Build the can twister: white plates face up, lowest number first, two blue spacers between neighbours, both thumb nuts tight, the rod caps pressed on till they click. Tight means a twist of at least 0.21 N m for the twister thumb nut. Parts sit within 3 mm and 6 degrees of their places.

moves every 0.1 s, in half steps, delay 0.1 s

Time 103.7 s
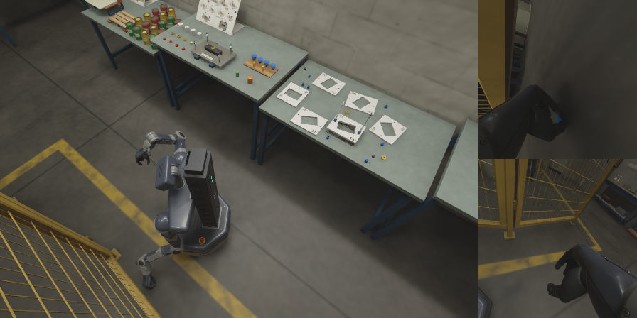C557 R336875481503598483401500485019t515523625i515571625m507544574r490540566l479539560e387881541 L342999303547586481537500593006t515470624i516442625m506457571r490460563l479461557e396939354

Lt500493499i501507498m500500497l500500498
Li501507498m500500497r500499498l500499498
hold
Lt501492498r499499499
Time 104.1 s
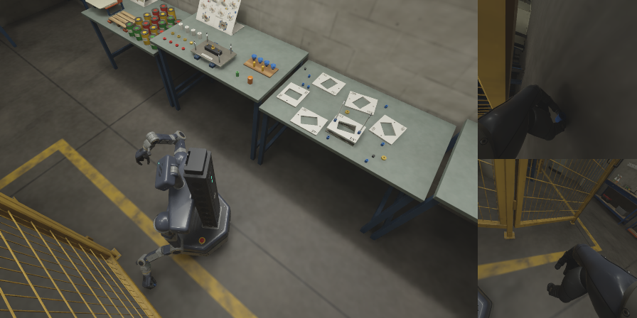C557 R336875481503598483401500485019t515523625i515571625m507544574r490540566l479539560e387881541 L342999303547586481537500593005t515469624i516442626m506456568r491460561l479460555e396939354

L500498500
L500488500
L500478500
L503474501t501494499
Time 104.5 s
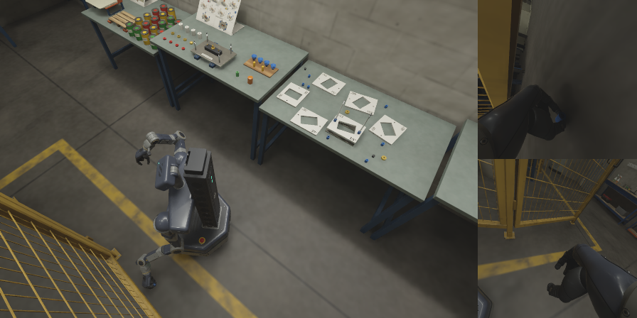C557 R336875481503598483401500485019t515523625i515571625m507544574r490540566l479539560e387881541 L342999303547587481537500593005t515469624i516442626m506456567r490459560l479460554e396939355

L507472506
L516464517i501506498
L522454529t501493498m500500501
L520448539502502504500
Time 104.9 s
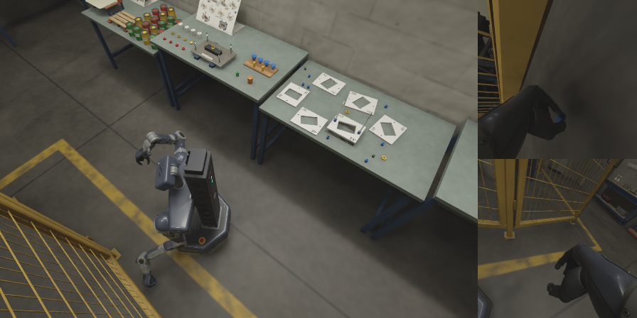C557 R336875481503598483401500485019t515523625i515571625m507544574r490540566l479539560e387881541 L344999306546587482537500593006t515470625i516442626m506456567r490459560l479460554e399940363

L513444547503506507500
L501442555506508513500i501507498
L488442560508512516500t501492499i501508498m500500499
L483442563508512518500t501492498i501509497m500500498r500499499l500500499e517470576
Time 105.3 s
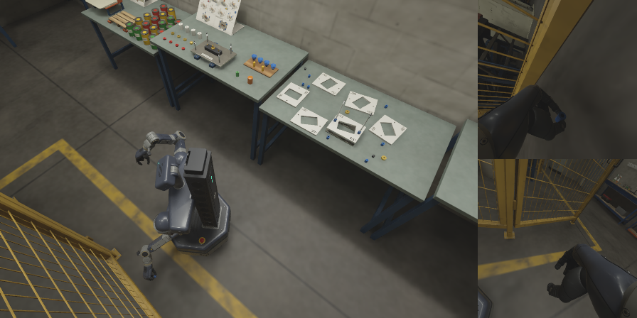C557 R336875481503598483401500485019t515523625i515571625m507544574r490540566l479539560e387880541 L345999317539591483542499591005t515469624i516442626m506456568r490459560l479460554e403937386

L481444564508512518500t502491498i502510497e519470566
L483446563510512517500m500499498r500499498l500499499e524470553
L484448560509512516500m500499498l500499499e526472543
L485456549507510515500t501492498i501508498
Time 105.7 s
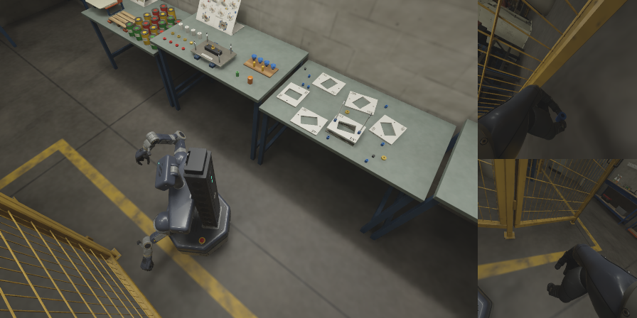C557 R336875481503598483401500485019t515523625i515571625m507544574r490540566l479539560e387880541 L341989329526595486549499587005t515469625i516442626m506456566r490458559l478459553e407930401

L488468536505508511500t501491498
L494484520504504505500t501492498
Lt501494499i501506498m500501501r500500501
L500500500m500501502l501501501
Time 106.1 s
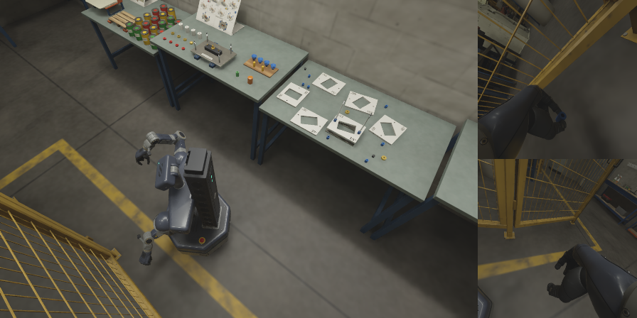C557 R336875481503598483401500485019t515523625i515571625m507544574r490540566l479539560e387881541 L339981338518598488555500584006t515469625i516442626m506455565r490458558l478459553e411926406

Lr500501502
L502500499501500502500i500506498m500500502l501501502
R501496497 L502496499
R501490497e500490500 L500490500e498490501
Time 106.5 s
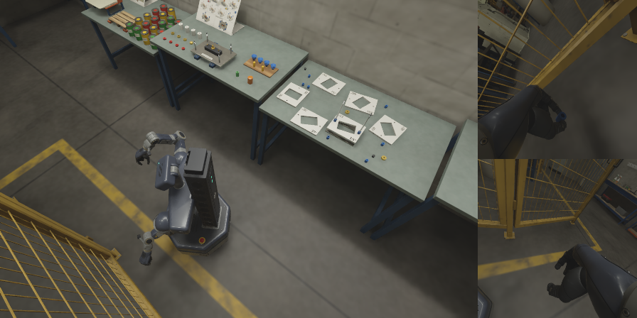C557 R336875481503598483401500485019t515523625i515571625m507544574r490540566l479539560e387881541 L339981337518598489554500584006t515469625i516442626m506456567r490459560l479460554e411926406

R500482500e500484500 L500484500e498482501
R502476499e500478500 L500478500e500476500
R502472499e500472500 L500474500e499472498
R501464497e500466500 L500466500e499466498
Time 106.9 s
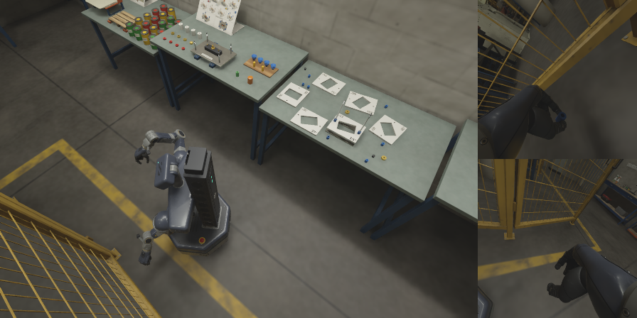C557 R336871481503598483401500485019t515523625i515571625m507544574r490540566l479539560e387877541 L339978338517598489554500584006t515469625i516442626m506456568r490459560l479460555e411923406

R501458497e500460500 L500460500e500462500
R502454499e498456501 L500454500e500460500
R500450500e496452500 L502450499e500460500
R502452499e496454500 L502454499e500460500
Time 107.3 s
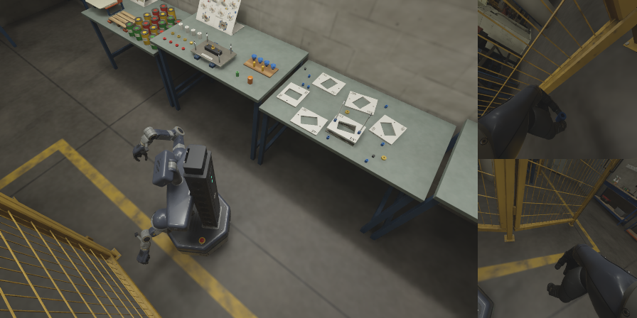C557 R336862481503598483401500485019t515523625i515571625m507544574r490540566l479539560e387868541 L338969338517598489554500584006t515469625i516442626m506456568r490459560l479460555e411915406

R501458497e500460500 L500460500e500460500
R501458497e500460500 L500460500e499460498
R502458499e500460500 L499460498e499460498
R502458499e500460500 L499460498t500493498e500460500
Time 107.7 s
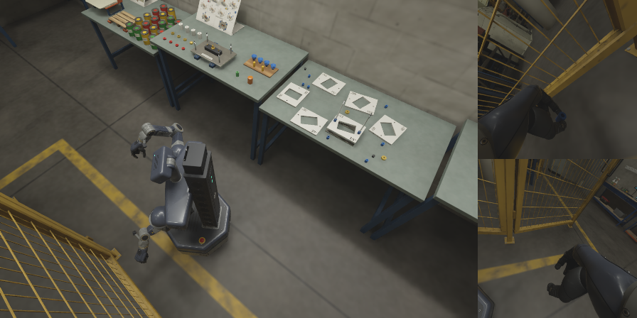C557 R336851481503598483401500485019t515523625i515571625m507544574r490540566l479539560e386858541 L339958338517598489554500584006t515469625i516442626m506456568r490459560l479460555e411906406

R502458499e500460500 L502458499e500460500
R501460497e500462500 L502460499e500460500
R501460497e500460500 L500460500e500460500
R501460497e500462500 L500462500e500460500
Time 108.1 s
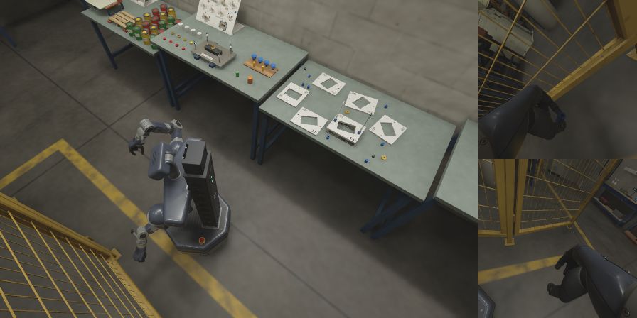C557 R336843481503598483401500485019t515523625i515571625m507544574r490540566l479539560e386849541 L339950338517598489555500584005t515469625i516441626m506456568r490459560l479460555e411897406

R502458499e500460500 L502458499e500460500
R502458499e500460500 L502460499e500460500
R502458499e500460500 L500462500e500460500
R502460499e500462500 L500462500e497460499
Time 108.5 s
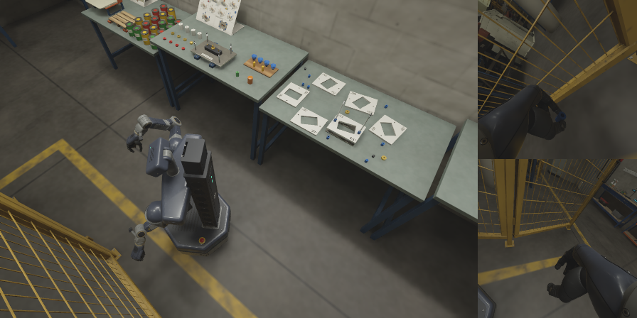C557 R336833481503598483401500485019t515523625i515571625m507544574r490540566l479539560e386840541 L339940338517598489554500584005t515469625i516441626m506456568r490459560l479460555e411888406

R501462497e500462500 L501460497e499460498
R501458497e500458500 L501458497e500460500
R502456499e500458500 L500458500e500460500
R502458499e500460500 L500460500e500460500
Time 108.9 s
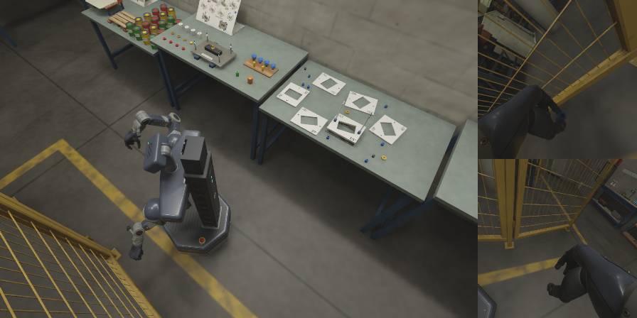C557 R336824481503598483401500485019t515523625i515571625m507544574r490540566l479539560e386831541 L339931337517598489554500584005t515469625i516441626m506456568r490459560l479460555e411879406

R502460499e500462500 L500462500e500460500
R501458497e498460501 L502460499e500460500
R501458497e498460501 L502458499e500460500
R501460497e500462500 L502460499e500460500
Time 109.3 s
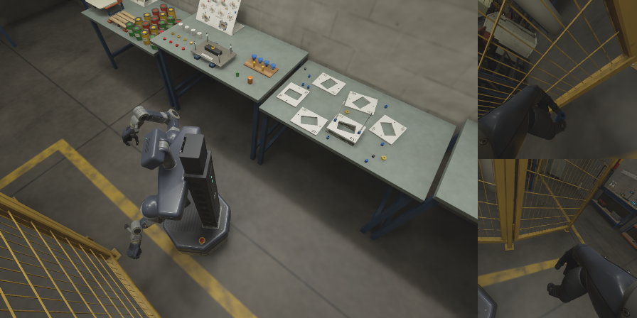C557 R336815481503598483401500485019t515523625i515571625m507544574r490540566l479539560e386822541 L339922338517598489554500584005t515469625i516441626m506456568r490459560l479460555e411870406

R502462499e500462500 L500462500e499460498
R502458499e500460500 L500460500e499460498
R502456499e500458500 L501458497e500460500
R501458497e500460500 L501460497e498460501
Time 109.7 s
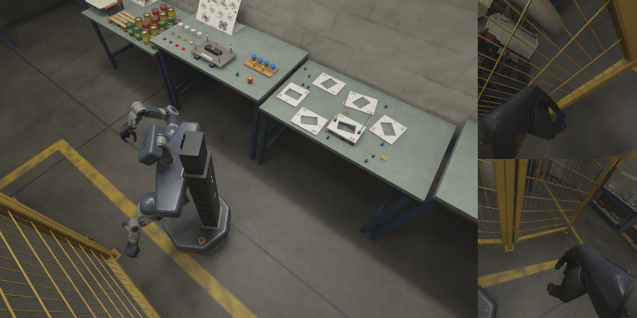C557 R336806481503598483401500485019t515523625i515571625m507544574r490540566l479539560e386814541 L338913338517598489554500584005t515469625i516441626m506456568r490459560l479460555e411861406

R501460497e500460500 L502462499e500460500
R501460497e500460500 L500460500e500460500
R502460499e500462500 L500460500e500460500
R502458499e500460500 L502458499e500460500
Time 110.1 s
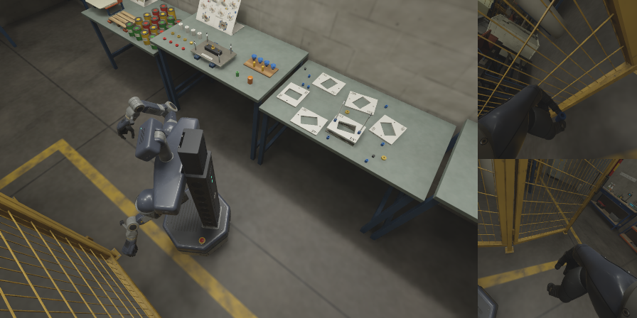C557 R336799481503598483401500485019t515523625i515571625m507544574r490540566l479539560e386805541 L338905338517598489555500584005t515469625i516441626m506456568r490459560l479460555e411852406

R502458499e500460500 L502460499e500460500
R501460497e500462500 L501462497e499460498
R501458497e500460500 L501460497e499460498
R503456497e498458501 L502458499e500460500
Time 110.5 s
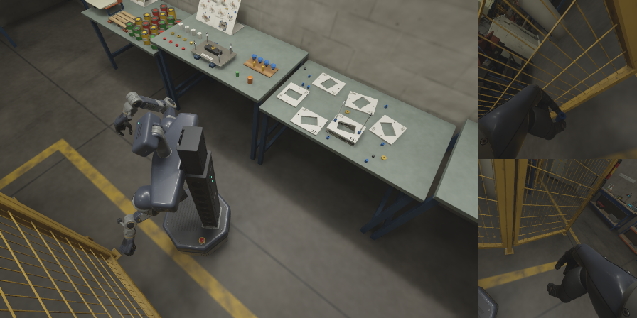C557 R336789481503598483401500485019t515523625i515571625m507544574r490540566l479539560e386796541 L338895337517598489554500584005t515469625i516441626m506456568r490459560l479460555e411843406

R504458498e500460500 L500460500e500460500
R502460499e500462500 L500462500e500460500
R501464497e502464499 L501464497e500460500
R501468497e502468499 L502470499e500460500
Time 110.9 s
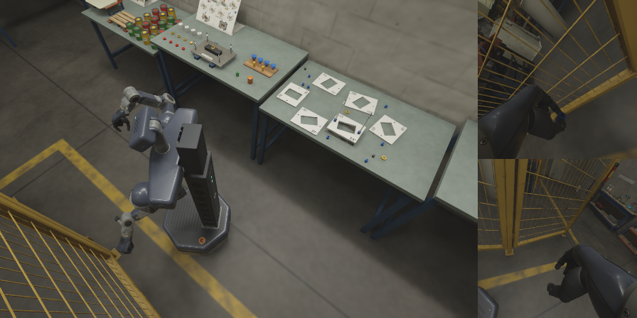C557 R336780481503598483401500485019t515523625i515571625m507544574r490540566l479539560e386787541 L338887338517598489555500584005t515469625i516441626m506456568r490459560l479460555e411834406

R502474499e504476498 L502476499e500466500
R502482499e502482499 L502482499e500478500
R501488497 L501488497e500490500
R501492497
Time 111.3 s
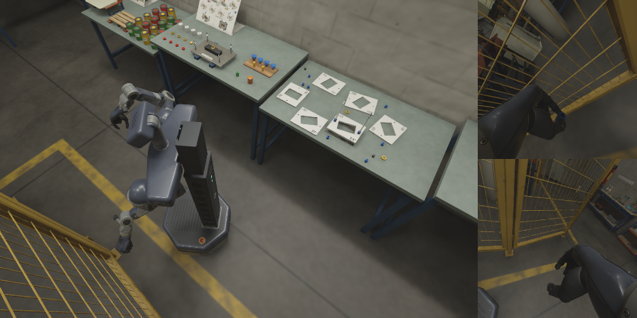C557 R336775481503598483401500485019t515523625i515571625m507544574r490540566l479539560e387781541 L339882338517598489554500584005t515469625i516441626m506456568r490459560l479460555e411827406

L500496500
hold
R504498498 L502498499
hold
hold
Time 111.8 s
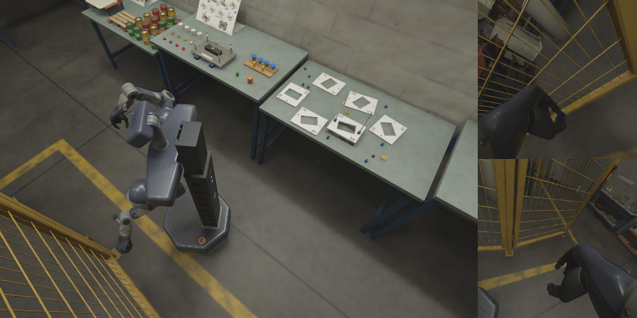C557 R336775481503598483401500485019t515523625i515571625m507544574r490540566l479539560e387781541 L339881338517598489554500584005t515469625i516441626m506456568r490459560l479460555e411826406

R501492497e500494500 L502494499e499494498
R501482497e500484500 L502484499e499484498
R501472497e500474500 L501472497e497474499
R504462498e498464501 L501464497e497466499
R504452498e496456500 L500454500e500462500
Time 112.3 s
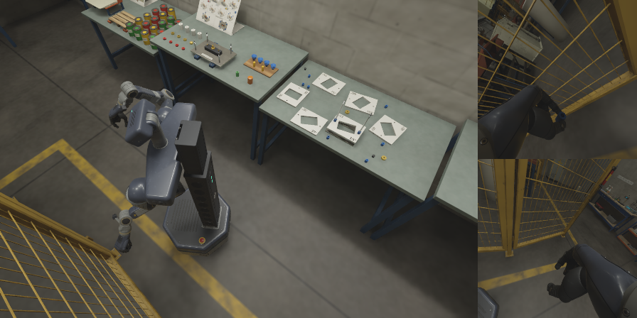C557 R336772481503598483401500485019t515523625i515571625m507544574r490540566l479539560e387777541 L339879338517598489554500584005t515469625i516441626m506456568r490459560l479460555e411823406

R501450497e496452500 L500450500e500460500
R501452497e498454501 L502454499e500460500
R501456497e498458501 L501458497e499460498
R501458497e500460500 L501460497e499460498
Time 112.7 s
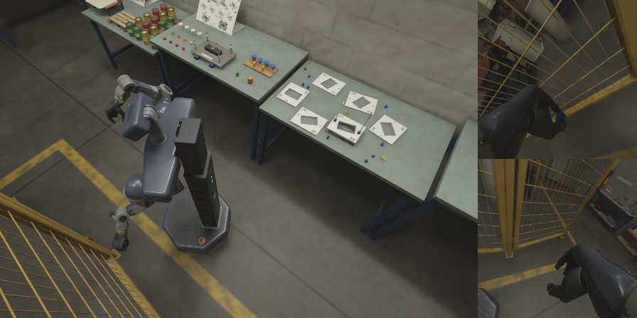C557 R336761481503598483401500485019t515523625i515571625m507544574r490540566l479539560e386767541 L338868338517598489554500584005t515469625i516441626m506456568r490459560l479460555e411814406

R501458497e500460500 L502460499e500460500
R504460498e500462500 L502462499e500460500
R504460498e500462500 L502460499e500460500
R501458497e500460500 L501458497e499460498
